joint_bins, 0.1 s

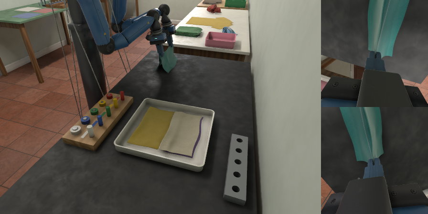R joints -55 5 111 -12 -107 -37, 346 83 105, 23 -1 -97, 97 -6 23, 3. L joints 13 -17 133 4 -102 -105, 356 267 105, 24 -1 -97, -97 5 -24, 3. Torso joints 714. Base. Camera 712 -1115 594, -24 78 -58, 95 30 0

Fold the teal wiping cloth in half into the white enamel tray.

131 130 132 124 126 121 14 125 130 132 128 128 132 15 128 128 128 128
